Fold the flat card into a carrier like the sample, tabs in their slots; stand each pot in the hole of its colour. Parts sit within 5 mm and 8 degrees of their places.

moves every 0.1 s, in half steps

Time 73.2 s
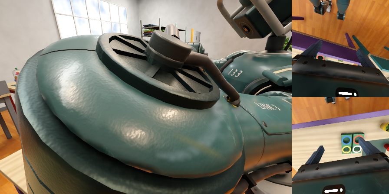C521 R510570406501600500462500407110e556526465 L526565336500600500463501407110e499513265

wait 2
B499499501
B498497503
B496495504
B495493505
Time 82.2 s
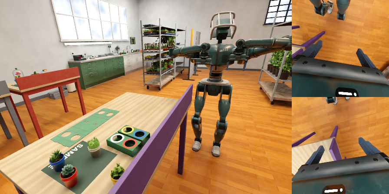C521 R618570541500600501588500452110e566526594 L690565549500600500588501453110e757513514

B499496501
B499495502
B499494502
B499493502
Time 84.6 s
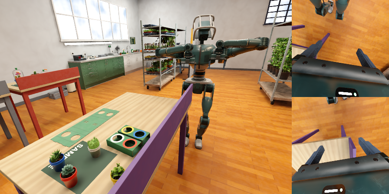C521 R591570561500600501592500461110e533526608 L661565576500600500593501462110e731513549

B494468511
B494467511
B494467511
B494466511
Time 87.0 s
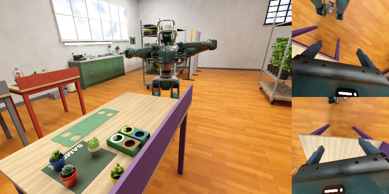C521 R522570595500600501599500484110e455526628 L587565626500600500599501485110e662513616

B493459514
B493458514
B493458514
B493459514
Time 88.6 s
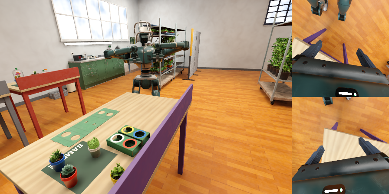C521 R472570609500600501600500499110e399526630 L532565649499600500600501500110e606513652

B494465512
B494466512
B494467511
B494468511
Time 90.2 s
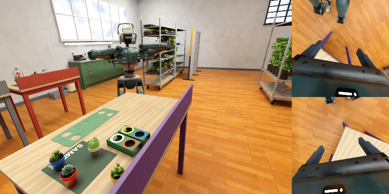C521 R433570614499600501599500512110e360526626 L487565661499600500599501512110e562513672

B497481506
B497483506
B497484505
B497485505
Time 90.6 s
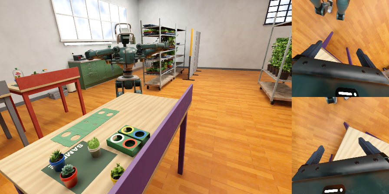C521 R427570614500600501599500513110e354526625 L481565663499600500599501514110e555513674

B497486505
B498488504
B498489504
B498490503
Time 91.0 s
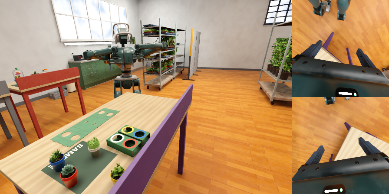C521 R423570614500600501599500515110e349526625 L476565663499600500599501515110e550513676

B498492503
B499493502
B499494502
B500495502
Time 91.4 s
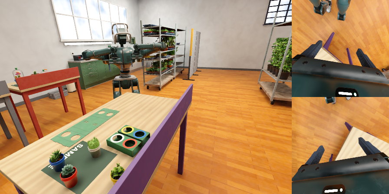C521 R420570614499600501599500515110e347526624 L473565664499600500599501516110e547513677

B500497501
hold
hold
hold
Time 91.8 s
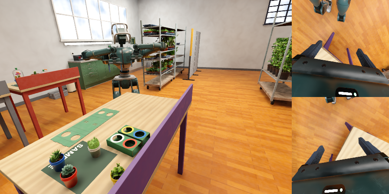C521 R420570614499600501599500515110e346526624 L472565664499600500599501516110e546513677

hold
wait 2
B500498501
B501497502
B501496503
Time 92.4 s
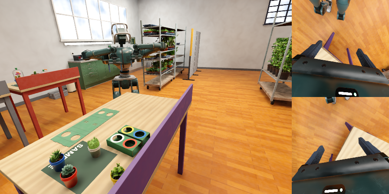C521 R420570614499600501599500516110e346526624 L472565664499600500599501516110e546513677

B501495504
B502493505
B502491506
B502490506
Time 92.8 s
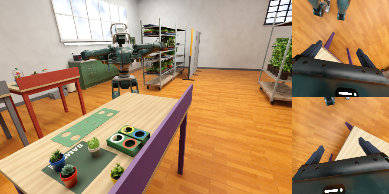C521 R418570613499600501599500517110e344526621 L470565663499600500598501518110e544513678

B502490507
B503489508
B503487510
B504486510
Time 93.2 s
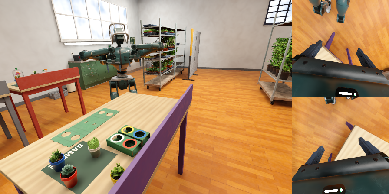C521 R416570611499600501598500520110e342526617 L467565663499600500598501520110e540513679

B504485511
B504483511
B504482513
B504481513
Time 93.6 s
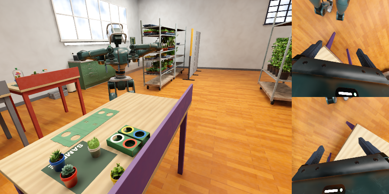C521 R413570608499600501597500523110e339526612 L462565661499600500597501523110e535513680

B505480514
B505479515
B505478516
B506477516
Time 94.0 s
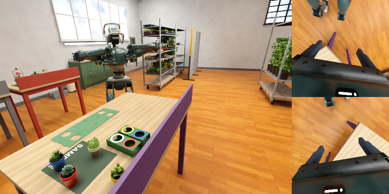C521 R410570604499600501596500527110e335526605 L457565660499600500596501527110e528513682

B506476517
B506474518
B506473519
B507472519
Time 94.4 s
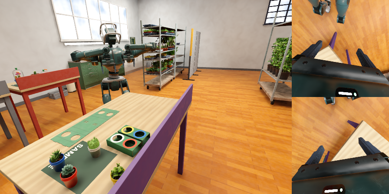C521 R405570599499600501595500532110e331526596 L448565657499600500594501533110e519513683

B507472520
B508471521
B508470521
B508469522
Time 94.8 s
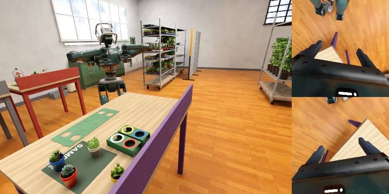C521 R401570593499600501593500538110e327526585 L441565653499600500592501539110e510513683

B507468522
B508468523
B508467523
B509466524
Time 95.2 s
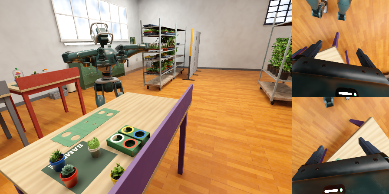C521 R397570586499600500590500544110e323526573 L432565649499600500589501545110e499513684

B509465525
B509464526
B509464525
B509463526
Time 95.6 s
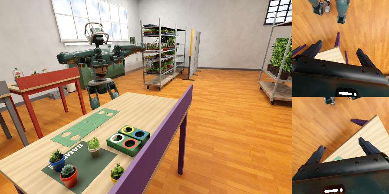C521 R392570578499600500586500551110e320526560 L423565643499600500586501551110e487513683

B510462527
B510462527
B510462527
B509462527
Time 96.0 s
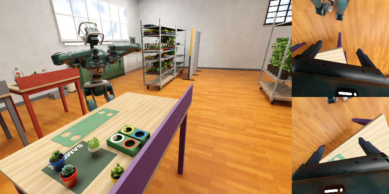C521 R388570569499600500582500558110e318526545 L413565636499600500581501558110e474513681

B510461527
B510460528
B510459529
B510460529
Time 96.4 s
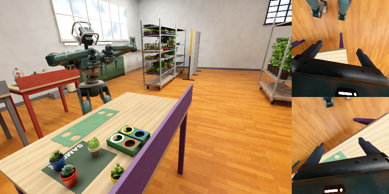C521 R385570559499600500577500564110e317526529 L404565629499600500576501565110e461513679

B511460529
B511459529
B511458529
B510458529
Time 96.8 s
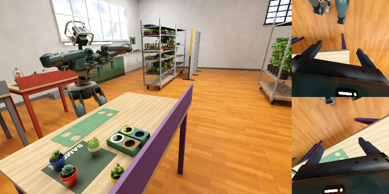C521 R382570549499600500571500571110e317526513 L395565620499600500570501571110e448513674

B510458529
B511458530
B511459530
B511458530
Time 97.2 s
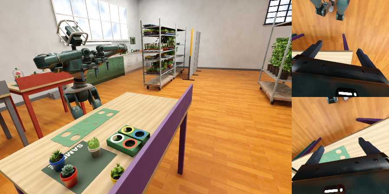C521 R381570538499600500564500577110e319526497 L387565610500600500564501577110e434513669

B511458529
B511458529
B511458530
B510458530
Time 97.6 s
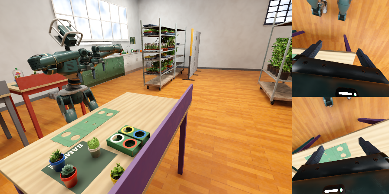C521 R380570527499600500557500582110e322526481 L380565600500600500557501582110e422513662

B510459529
B511458529
B511459529
B510459529
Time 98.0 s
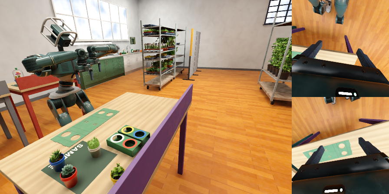C521 R380570518499600500551500586110e326526465 L375565590500600500550501587110e410513655

B510459529
B510459529
B510461528
B510461528
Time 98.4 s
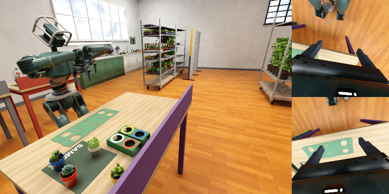C521 R381570506499600500542500591110e332526451 L369565578500600500541501591110e399513647

B510461527
B510461527
B510462527
B510463527
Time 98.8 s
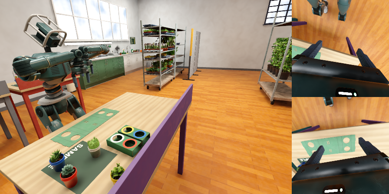C521 R383570496499600500535500594110e338526437 L365565566500600500534500594110e389513638

B509463526
B509464525
B509465525
B509465525
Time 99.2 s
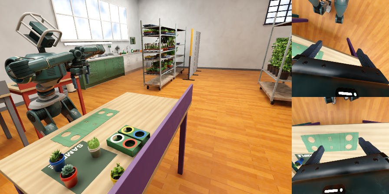C521 R385570488499600500527500596110e346526425 L362565556500600500527501596110e381513629

B509466524
B508467523
B508467523
B508468523
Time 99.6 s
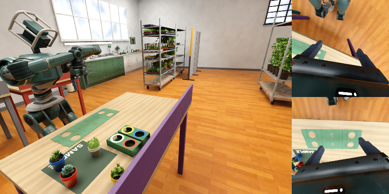C521 R388570480499600500520500598110e353526414 L360565546500600499520501598110e374513620

B508469522
B507470521
B507471520
B507472520
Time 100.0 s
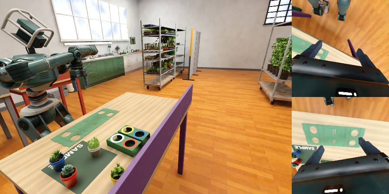C521 R391570472499600500514500599110e360526405 L359565537500600500513501599110e368513612

B507473519
B506474518
B506475518
B506476517
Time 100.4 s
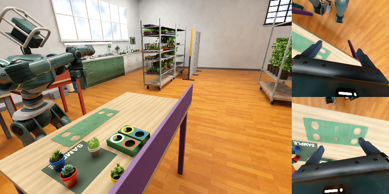C521 R394570466499600500509500600110e367526397 L358565529500600499508501600110e363513604

B506477516
B505478516
B505479515
B505480514
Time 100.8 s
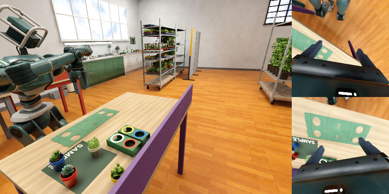C521 R397570461499600500504500600110e373526391 L358565522500600499503501600110e360513598

B505481513
B504482512
B504484511
B503485511
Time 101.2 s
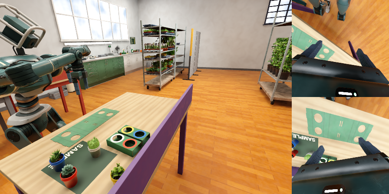C521 R400570457499600500500500600110e378526386 L359565517500600500500500600110e357513592

B503486510
B503487509
B503488508
B503490508
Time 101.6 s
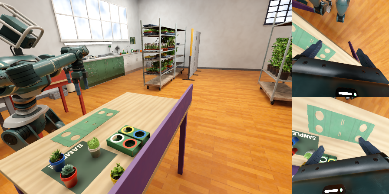C521 R402570455499600500497500600110e382526383 L359565513500600499497501600110e355513588

B502491507
B502492505
B501493504
B501495504
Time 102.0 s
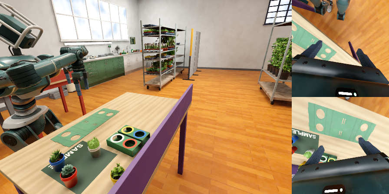C521 R403570453499600500496500600110e385526381 L359565510500600499495501600110e354513586

B501496503
hold
B500499501
hold
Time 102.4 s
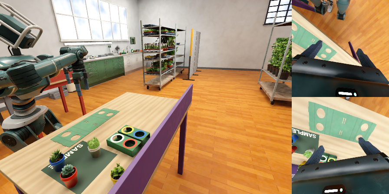C521 R403570452499600500495500600110e386526380 L359565510500600499494500600110e354513585

hold
hold
hold
R497520497508506497485 L518512499500480500495
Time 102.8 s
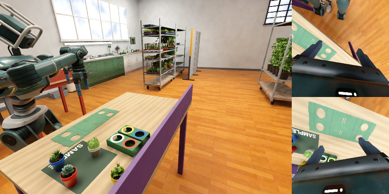C521 R403570453500600500495500600110e386526380 L359565510500600499493501600110e354513585

R493540496516512493470 L538526496499458501487
R492550494520514492500 L551536492499446501500
R492550494520514492468 L557540492499440501490
R493550496521516493500 L558542493499436501500e518514490
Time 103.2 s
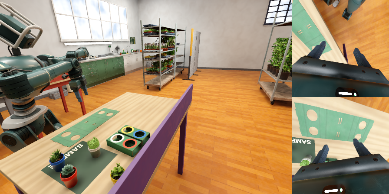C521 R401580451507599514505486599074e382533372 L370573509499600498453501588090e357516584

R493550496521516493471 L558542493499434501493e517508489
R492550494521514493500 L558542493499434501500
R492550494523514494474 L558542493499436501493
R493550496523514494500 L558542493500436500500
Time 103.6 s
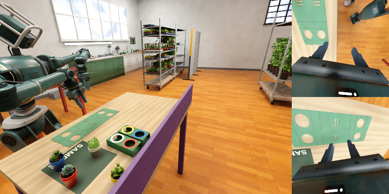C521 R400591450513595529515470594038e375541362 L383582507498600497417500556075e361519581

R493550496521514496477 L558542493500436500493
R493548496521514496500 L558544493499436501500
R493550496524514496481 L557544494499436501492e523514477
R494550497524512496500 L557544494500436503500
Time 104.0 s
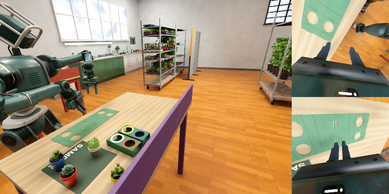C521 R398602449520588542523454586007e367549355 L395592506498600496401499512060e366523577

R493550496523512497489 L555544493500436503493
R496558496527514499500 L555546493500436503500
R496564496531516497500 L558546493499436501493
R494556494525514497500 L555546493500436503500
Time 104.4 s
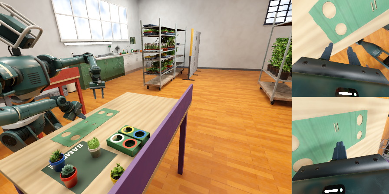C521 R397615448527578556531438572000e357556349 L407602505497600495407496465046e372528571

R494540497518510499500 L555546493500436503500
R500520500511504500500 L554548494500436503500e521524470
L552550496500436503500e521522468
R500500500500500500500 L547552496499436504500
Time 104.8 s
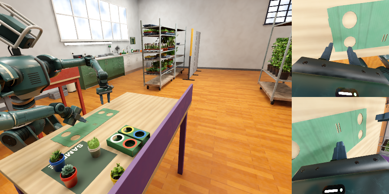C521 R397619448529574560533433567000e353559347 L419612504497600494433494426046e376533565

L537550494499442504500
L525540497500458503500
L514524497501476501500
L506510500501490499500
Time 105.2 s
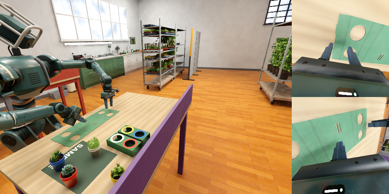C521 R396619448529574560533433567000e353559347 L423620503496600493456492410046e379539560

hold
hold
hold
hold
R501522499 L504520499
